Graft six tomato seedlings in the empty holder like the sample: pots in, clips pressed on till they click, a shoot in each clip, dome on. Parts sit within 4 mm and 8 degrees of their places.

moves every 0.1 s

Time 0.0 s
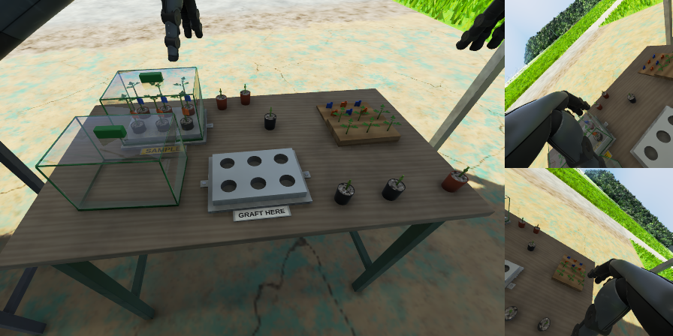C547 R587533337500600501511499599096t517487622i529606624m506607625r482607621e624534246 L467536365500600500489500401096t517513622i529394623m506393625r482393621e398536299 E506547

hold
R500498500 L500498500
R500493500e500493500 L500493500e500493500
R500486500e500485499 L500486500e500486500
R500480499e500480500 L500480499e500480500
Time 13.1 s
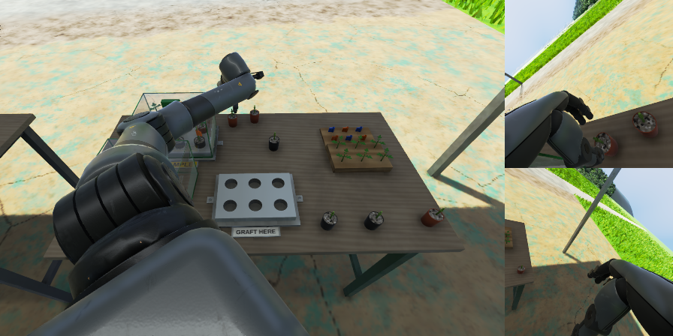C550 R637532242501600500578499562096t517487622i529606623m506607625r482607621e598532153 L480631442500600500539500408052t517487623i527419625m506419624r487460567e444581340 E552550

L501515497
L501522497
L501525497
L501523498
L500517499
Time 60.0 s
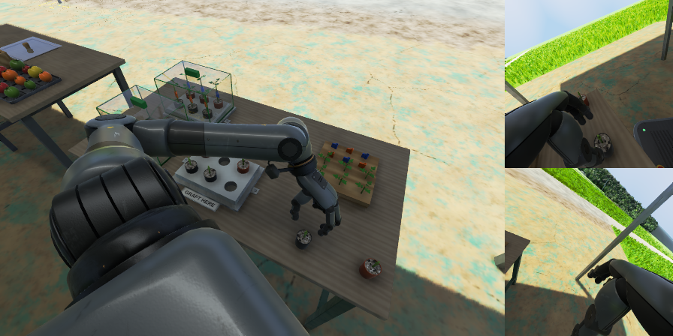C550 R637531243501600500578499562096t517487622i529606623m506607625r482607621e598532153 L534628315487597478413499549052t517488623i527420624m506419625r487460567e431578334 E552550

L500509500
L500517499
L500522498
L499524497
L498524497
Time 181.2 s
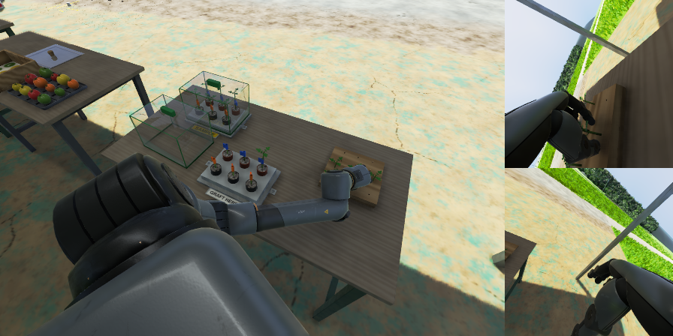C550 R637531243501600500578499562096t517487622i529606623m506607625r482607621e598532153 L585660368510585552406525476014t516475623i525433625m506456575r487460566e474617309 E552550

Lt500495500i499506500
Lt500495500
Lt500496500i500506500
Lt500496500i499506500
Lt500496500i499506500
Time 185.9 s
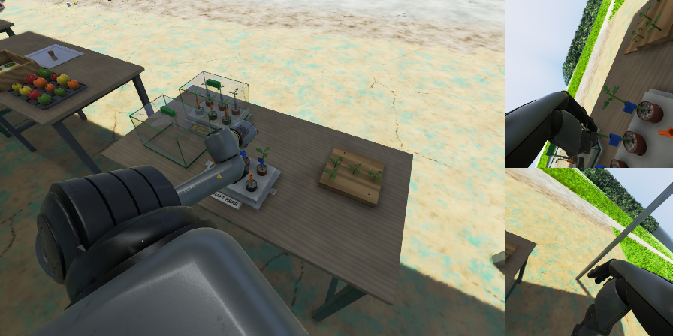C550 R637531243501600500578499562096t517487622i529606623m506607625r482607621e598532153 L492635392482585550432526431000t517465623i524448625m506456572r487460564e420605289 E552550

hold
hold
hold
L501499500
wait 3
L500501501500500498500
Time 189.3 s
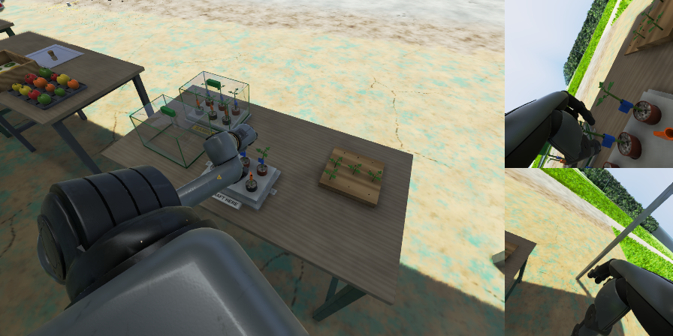C550 R637531243501600500578499562096t517487622i529606623m506607625r482607621e598532153 L492640393486586548434528431014t517475624i525433625m506456575r487460566e422607288 E552550

hold
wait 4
L500496498
L501489494
L503482490
L504479488
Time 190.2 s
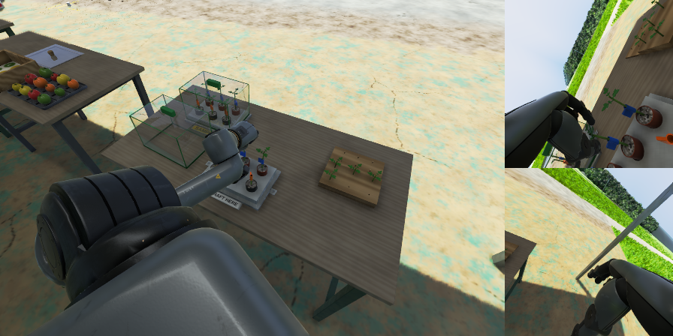C550 R637531243501600500578499562096t517487622i529606623m506607625r482607621e598532153 L493634390486586548434528431014t517475624i525433625m506456575r487460567e421606288 E552550

L506475489
L511472492499501500500
L524476493500505500500
L539487491501509501500e506499523
L548498489500511501500e512502524
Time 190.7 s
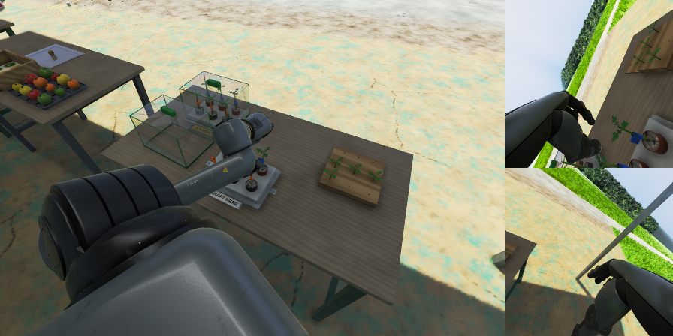C550 R637531243501600500578499562096t517487622i529606623m506607625r482607621e598532153 L506623385490586550428528437014t517475624i525433625m506456575r487460567e421604294 E552550

L551506488500511501500
L551511488501511501500
L550513487501510501500
L550512487500510500500
L550512488500510500500
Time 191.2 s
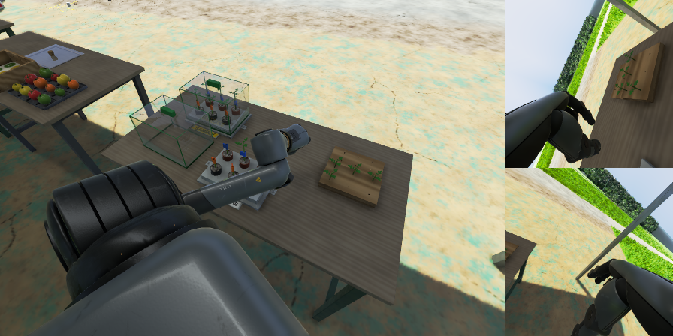C550 R637531243501600500578499562096t517487622i529606623m506607625r482607621e598532153 L531629379497586552417527450014t517475624i525433625m506456575r487460567e433610304 E552550

L550513488501510500500
L550513487501510500500
L549515487501511501500
L547518488500512501500
L542522490500511500500
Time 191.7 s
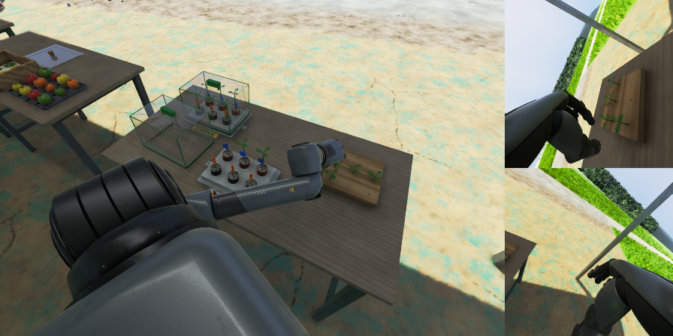C550 R637531243501600500578499562096t517487622i529606623m506607625r482607621e598532153 L560638372506585553408526470014t517475624i525433625m506456575r487460567e450613311 E552550

L534528492500508500500
L523529494500505500500
L512524497
L504515498500501499500
L500506499
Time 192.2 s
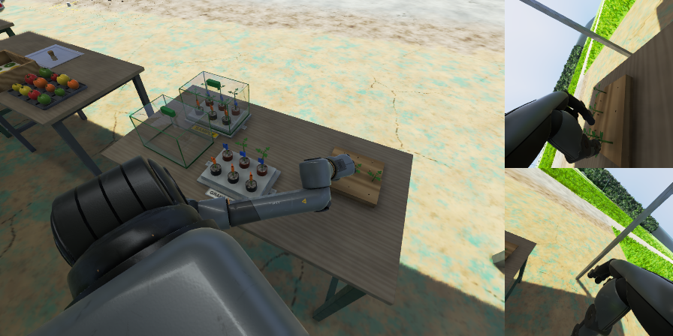C550 R637531243501600500578499562096t517487622i529606623m506607625r482607621e598532153 L569650370510585552406526476014t517475624i525433625m506456575r487460567e458616309 E552550

hold
hold
hold
L499505504
L499510507
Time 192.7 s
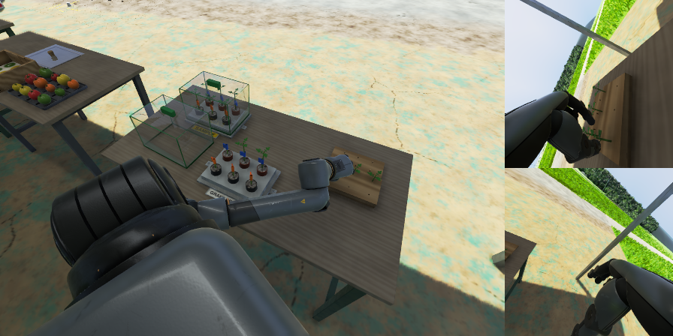C550 R637531243501600500578499562096t517487622i529606623m506607625r482607621e598532153 L569651371510585552406526476014t517475624i525433625m506456575r487460567e458616309 E552550

L500513509
L501513509
L501514509
L502513508
L502512507
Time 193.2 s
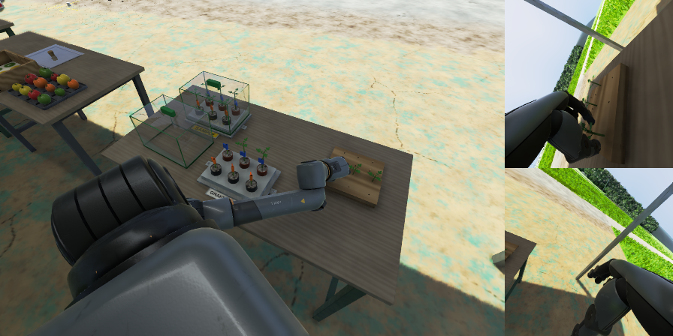C550 R637531243501600500578499562096t517487622i529606623m506607625r482607621e598532153 L570658376510585552406526476014t517475624i525433625m506456575r487460567e461616309 E552550

L501510506
L500506503
hold
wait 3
Lt500495500i500504500
hold
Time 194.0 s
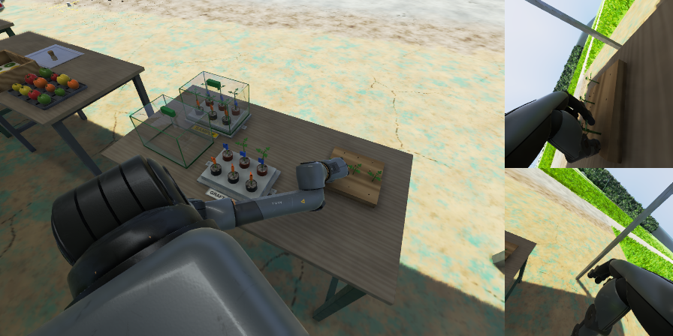C550 R637531243501600500578499562096t517487622i529606623m506607625r482607621e598532153 L570661377510585552406526476013t517474624i525433625m506456575r487460567e462616309 E552550

Lt500495500
Lt500495500i500504500
Lt500496500i500504500
Lt500496500
Lt500495500i500504500
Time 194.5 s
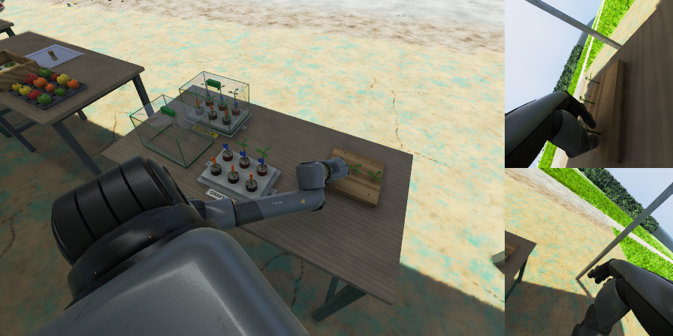C550 R637531243501600500578499562096t517487622i529606623m506607625r482607621e598532153 L570661377510585552406526476002t517466624i525440625m506456575r487460567e462616309 E552550

Lt500495500i500504500
Lt500495500i500504500
Lt500495500i500504500
Lt500495500i500504500
Lt500498500
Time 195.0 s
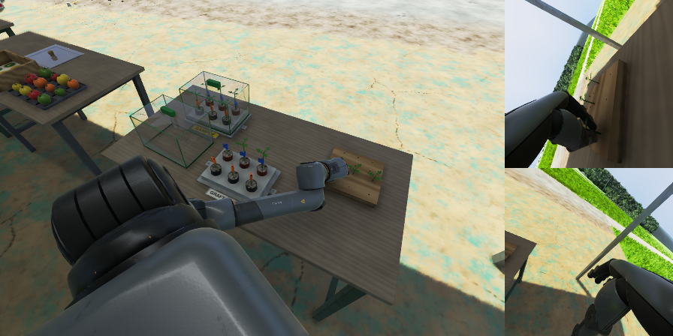C550 R637531243501600500578499562096t517487622i529606623m506607625r482607621e598532153 L570661377510585552406526476000t517461624i524444625m506456575r487460567e462616309 E552550

Lt500498499i500502499m500500499r500500499
Lm500500498r500500498
Li500501499
Lm500500498
hold
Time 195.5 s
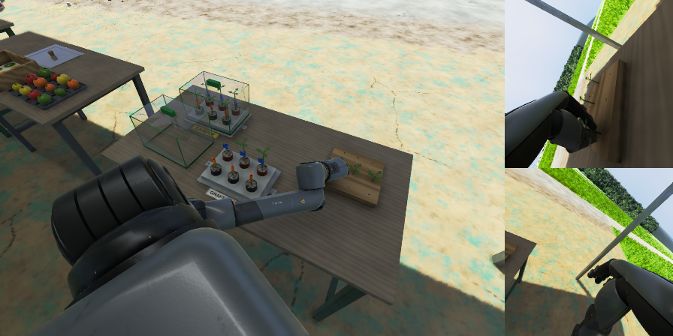C550 R637531243501600500578499562096t517487622i529606623m506607625r482607621e598532153 L570661377510585552406526476000t517461624i524444625m506456573r487460565e462616309 E552550

hold
L500493500
L500486500
L500482500
L499481501
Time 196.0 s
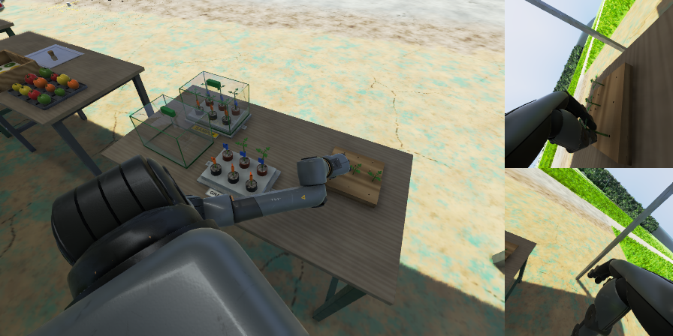C550 R637531243501600500578499562096t517487622i529606623m506607625r482607621e598532153 L570655377510585552407526476000t517460624i524444625m506456572r487460565e461615311 E552550

L495478505r500500499
L489475511500499500500
L479476520500496500500
L470478527500493500500t501499500e481489512
L465482531500492500500
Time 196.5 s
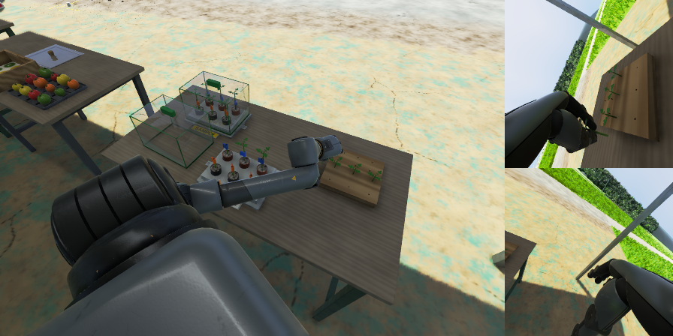C550 R637531243501600501578499562096t517487622i529606623m506607625r482607621e598532153 L561644385507585553408526471000t517461624i524444625m506456572r487460564e454611317 E552550

L464485533500492500500
L463488533500493501500
L462488532500493501500
L460487529500493500500
L457487525500493500500
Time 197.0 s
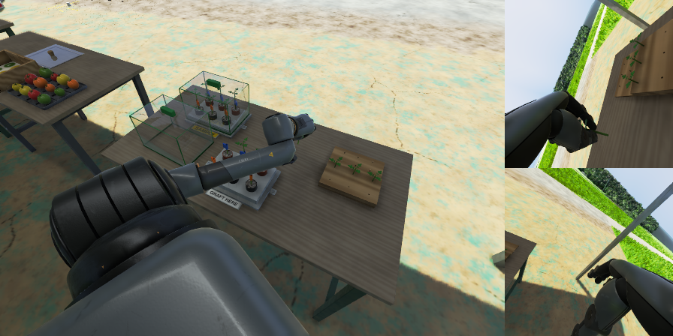C550 R637531243501600500578499562096t517487622i529606623m506607625r482607621e598532153 L538635403499585553413526458000t517461624i524444625m506456572r487460564e443605320 E552550

L455487520500492500500
L453487515500492500500
L452487509500492500500
L451487504500492501500
L451487498501493501500
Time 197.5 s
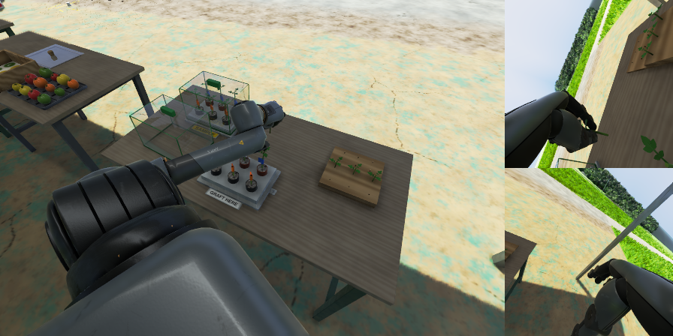C550 R637531243501600500578499562096t517487622i529606623m506607625r482607621e598532153 L512628409492585552420526446000t517461624i524444625m506456572r487460564e429599316 E552550

L451487493501493500500
L451488490500492500500
L452490488500492501500
L452495488500492501500
L454502488500491500500
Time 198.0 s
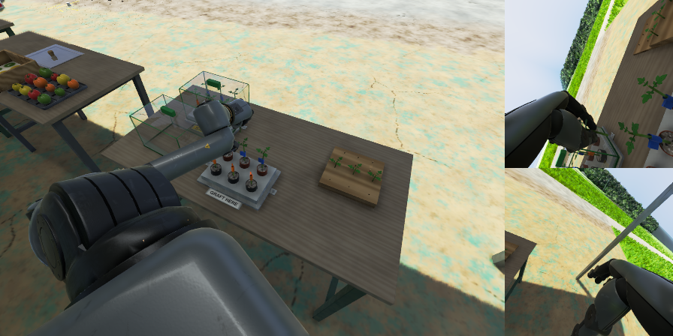C550 R637531243501600500578499562096t517487622i529606623m506607625r482607621e598532153 L486624403484584551428526435000t517461624i524444625m506456572r487460564e414594302 E552550

L462514490500493500500
L472524493500496500500
L484525497500498501500
L495520499
L500510500
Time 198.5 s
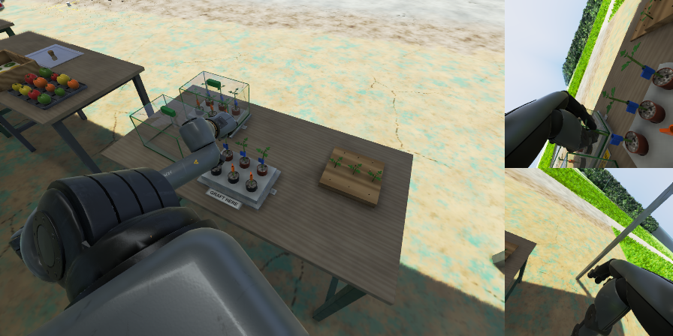C550 R637531243501600500578499562096t517487622i529606623m506607625r482607621e598532153 L476634401481584550432526431000t517461624i524444625m506456572r487460564e412597290 E552550

L501503500
hold
hold
L499501499501500499500
L499503499502500498500
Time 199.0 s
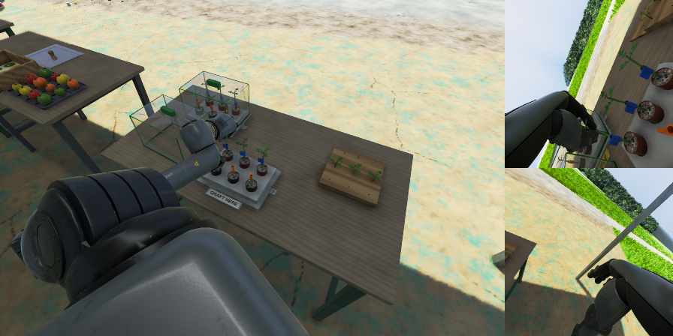C550 R637531243501600500578499562096t517487622i529606623m506607625r482607621e598532153 L476634401482584551432526431000t517461624i524444625m506456572r487460564e413598290 E552550

L499503499503499498500
L499502499503500499500
L499503501
L500504503
L500505504
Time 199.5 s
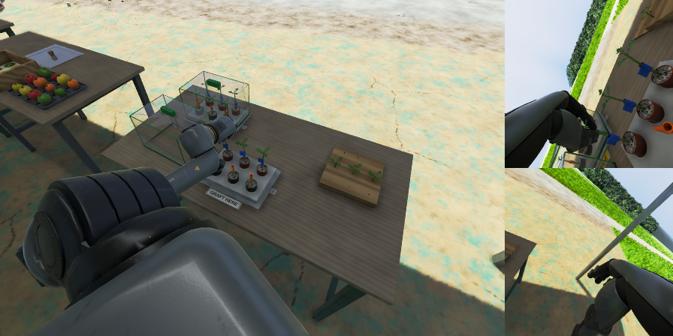C550 R637531243501600501578499562096t517487622i529606623m506607625r482607621e598532153 L475636401483583554433530432000t517461624i524444625m506456572r487460564e414600287 E552550

L500505504
L500505502
L500505500
L500505499
L500505499
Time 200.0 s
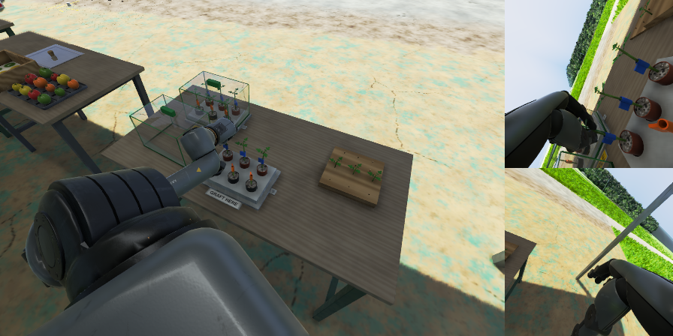C550 R637531243501600500578499562096t517487622i529606623m506607625r482607621e598532153 L475639402483583554433530432000t517461624i524444625m506456572r487460564e416602287 E552550

hold
hold
hold
Li500501500
Lt501500500i500501500
Lt500501500i500499500
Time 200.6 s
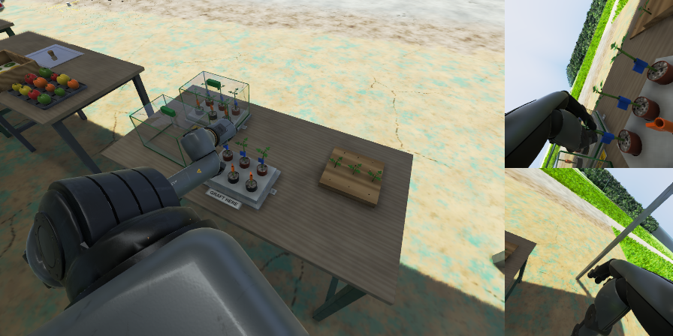C550 R637531243501600500578499562096t517487622i529606623m506607625r482607621e598532153 L475640402483583553433530432000t517461624i524444625m506456572r487460564e416602287 E552550

Lt500502500i500498500
Lt500503500i501497500
Lt500503500i500497500
Lt500510500i501492500m500500501r500500501
Lt500511500i501491500m500500502r500500502
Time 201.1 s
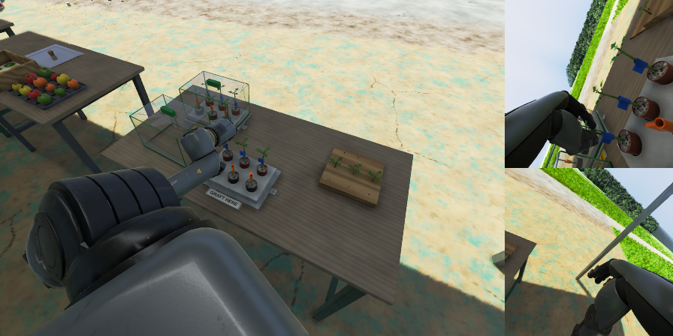C550 R637531243501600500578499562096t517487622i529606623m506607625r482607621e598532153 L475640402483583553433530432001t517466624i525440625m506456572r487460564e416602287 E552550

hold
Lm500500502r500500502
Li500499500
hold
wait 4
L500496497e497497499
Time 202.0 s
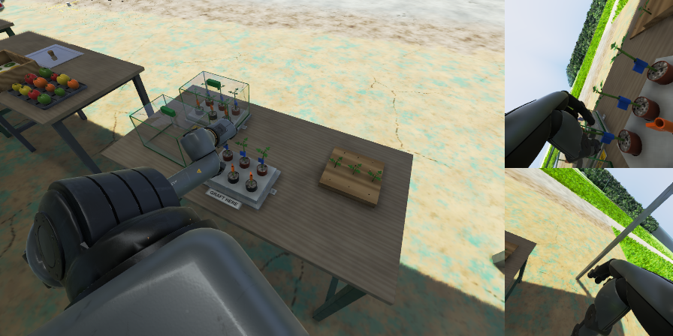C550 R637531243501600500578499562096t517487622i529606623m506607625r482607621e598532153 L475640402483583553433530432014t517475624i525433625m506456575r487460567e416602287 E552550

L502489493e494495497
L503484489e493494496
L504480487e493493495
L505475489e491490499
L507470493e490488506
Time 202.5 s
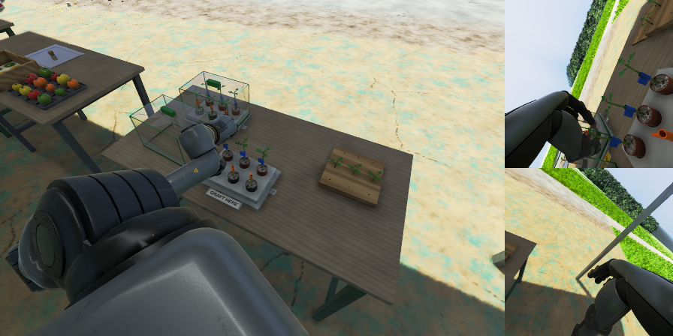C550 R637531243501600500578499562096t517487622i529606623m506607625r482607621e598532153 L477631396483583554433530432014t517475624i525433625m506456575r487460567e412599285 E552550

L516470495500502500500
L531475494500505500500
L543485492499506500500
L549497490499506500500
L550505489500507500500
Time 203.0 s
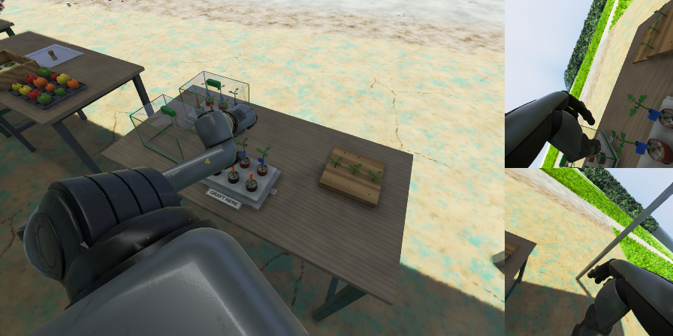C550 R637531243501600500578499562096t517487622i529606623m506607625r482607621e598532153 L494620392487583554428530438014t517475624i525433625m506456575r487460567e414598295 E552550

L550510489500507501500
L549511489499506501500
L550511489499506500500
L550512490499506500500
L550512490500506500500
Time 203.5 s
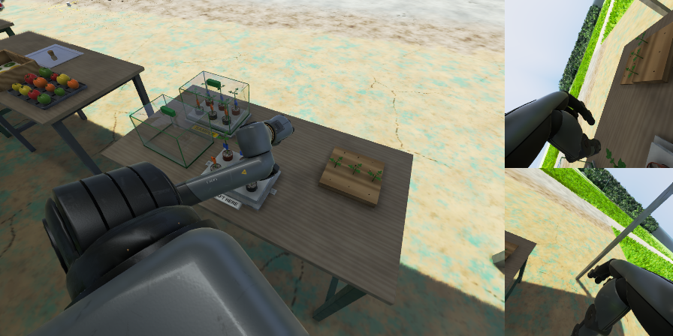C550 R637531243501600500578499562096t517487622i529606623m506607625r482607621e598532153 L521626386492583555421528446014t517475624i525433625m506456575r487460567e428606305 E552550

L549511489500506500500
L549511489499506499500
L549511489499506499500
L549511489500507500500
L549511489500507500500e534505512
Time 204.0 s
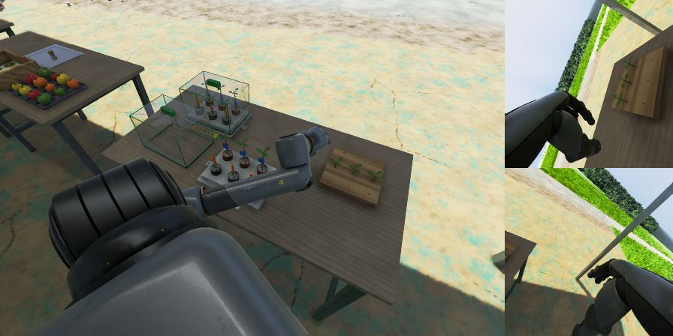C550 R637531243501600500578499562096t517487622i529606623m506607625r482607621e598532153 L548632380498584555415528455014t517475624i525433625m506456575r487460567e447612311 E552550

L550511489499506500500e535503511
L550511489499506500500
L549511489500506500500
L549511489500506500500
L549511489499506500500
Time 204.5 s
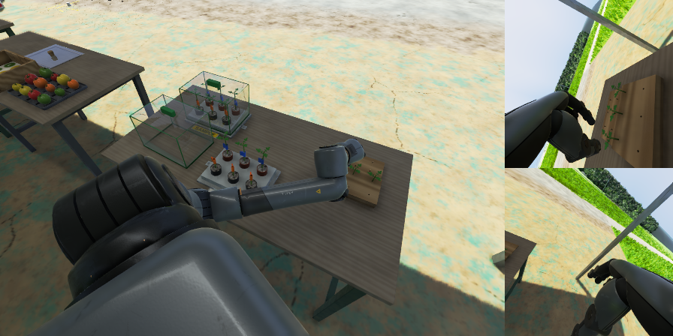C550 R637531243501600500578499562096t517487622i529606623m506607625r482607621e598532153 L575639375503584554410526464014t517475624i525433625m506456575r487460567e467614315 E552550

L549511489499507500500
L549512490499507500500
L546513490500507500500
L542514491500506499500
L533514492499504499500
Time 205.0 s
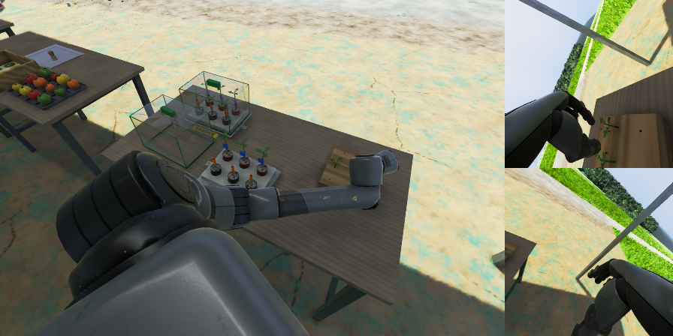C550 R637531243501600500578499562096t517487622i529606623m506607625r482607621e598532153 L599645369508584553407525474014t517475624i525433625m506456575r487460567e488611315 E552550

L520513495
L509509498500501500500
L503504500
hold
L499501500
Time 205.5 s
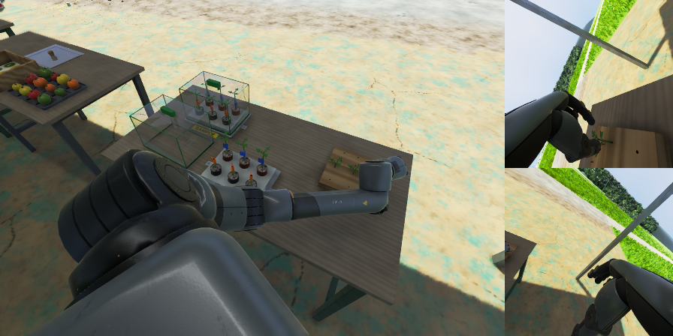C550 R637531243501600500578499562096t517487622i529606623m506607625r482607621e598532153 L607650368510585552406525477014t517475624i525433625m506456575r487460567e494610314 E552550

hold
L499503502
L499508505
L500512507
L501513508
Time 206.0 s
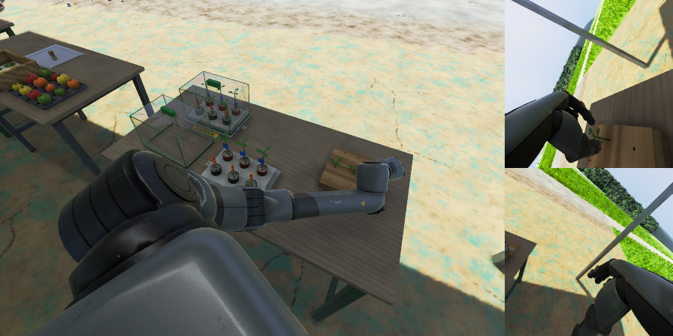C550 R637531243501600500578499562096t517487622i529606623m506607625r482607621e598532153 L607653369510585552406525477014t517475624i525433625m506456575r487460567e495610313 E552550

L501514508
L501514508
L501512508
L501511507
L501508505
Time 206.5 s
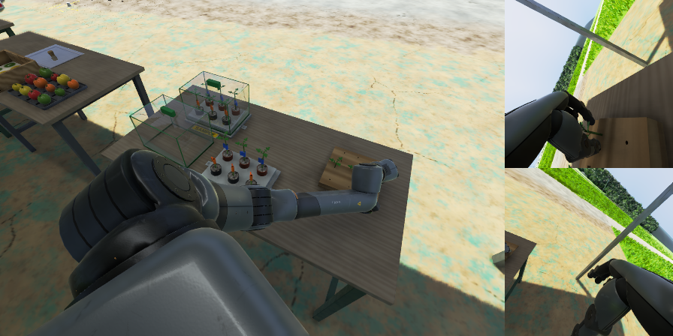C550 R637531243501600500578499562096t517487622i529606623m506607625r482607621e598532153 L607660374510585552406525477014t517475624i525433625m506456575r487460567e498608313 E552550

hold
L500500501
hold
hold
Lt500493500i500505500
hold
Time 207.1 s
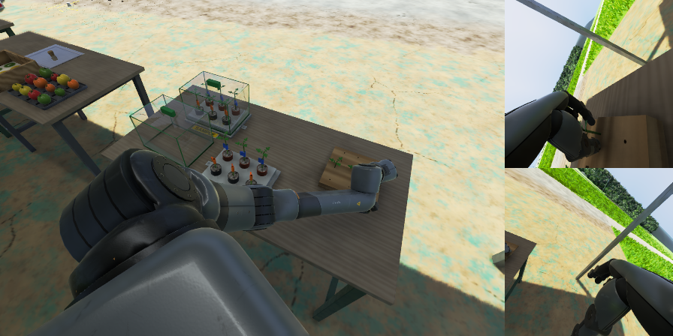C550 R637531243501600500578499562096t517487622i529606623m506607625r482607621e598532153 L608661374510585552406525477010t517472624i525435625m506456575r487460567e499608313 E552550

Li500505500
Lt500494500i500505500
Lt500495500i500505500
Lt500494500i500505500
Lt500494500i500506500
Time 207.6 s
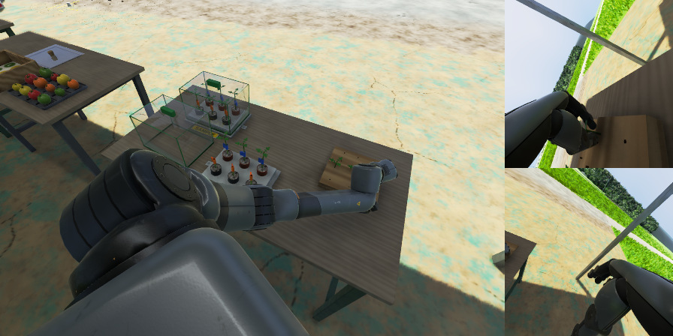C550 R637531243501600500578499562096t517487622i529606623m506607625r482607621e598532153 L608661374510585552406525477000t517463624i524442625m506456575r487460567e499608313 E552550

Lt500494500i500505500
Li499506500
Lt500497499i500503499
Li500502498m500500499r500500499
Lm500500498r500500498
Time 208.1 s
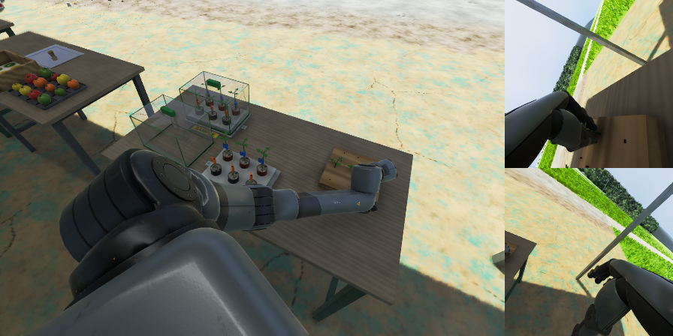C550 R637531243501600500578499562096t517487622i529606623m506607625r482607621e598532153 L608661374510585552406525477000t516461624i524446626m506456574r487460566e499608313 E552550

Li500501498
hold
hold
hold
hold
L500500499
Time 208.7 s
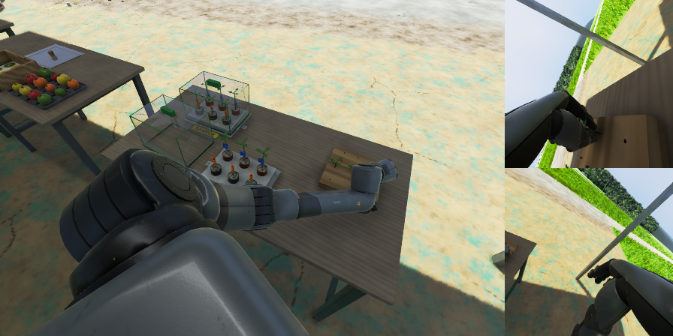C550 R637531243501600500578499562096t517487622i529606623m506607625r482607621e598532153 L608661374510585552406525477000t517460624i524445625m506456573r487460565e499608313 E552550

hold
hold
hold
L500493499
L500487499
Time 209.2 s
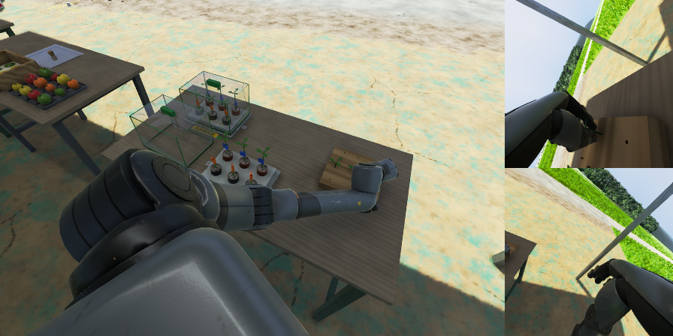C550 R637531243501600500578499562096t517487622i529606623m506607625r482607621e598532153 L608659374510585552406525477000t516460624i524445625m506456573r487460565e498608313 E552550

L500483500
L498481500
L491477500m500500499
L481475499500501500500e473503512
L466478498500504500500
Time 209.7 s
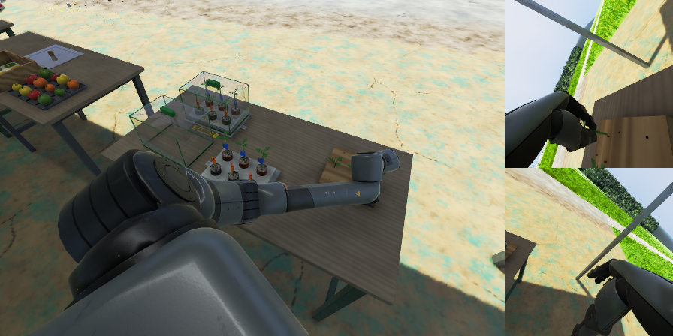C550 R637531243500600501578499562096t517487622i529606623m506607625r482607621e598532153 L602647374511584552406526478000t516460624i524445625m506456572r487460565e491609317 E552550

L453482498500507500500
L446487497500508500500
L445490496500508500500
L445493496500507500500
L446494496499507500500
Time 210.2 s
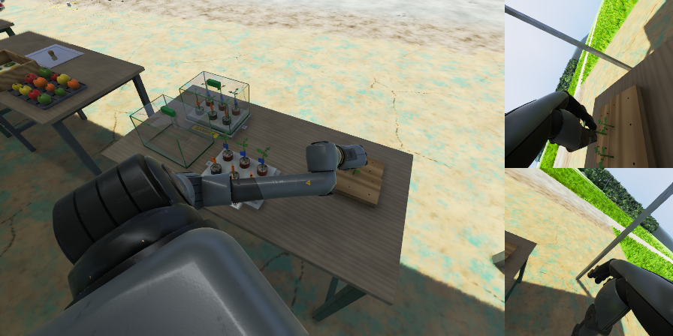C550 R637531243501600501578499562096t517487622i529606623m506607625r482607621e598532153 L574641372518584551404526491000t516460624i524445625m506456572r487460565e459608322 E552550

L446493497499507500500
L445493496500507501500
L445493496500507501500
L446493497500506500500
L452494498500505500500
